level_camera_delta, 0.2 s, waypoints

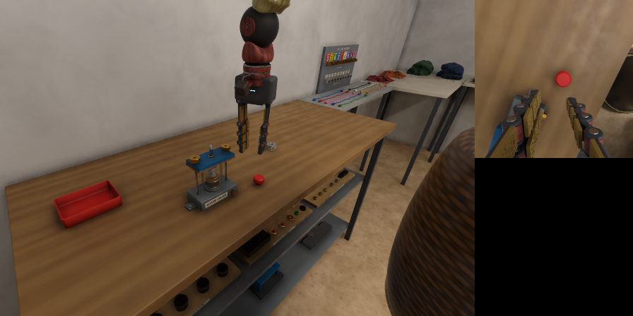R 45 275 568, -1 100 0, 92 1 -39, 35. Camera 409, 1 49 87, 100 -1 0

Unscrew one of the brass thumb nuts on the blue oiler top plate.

R483481496500555500500
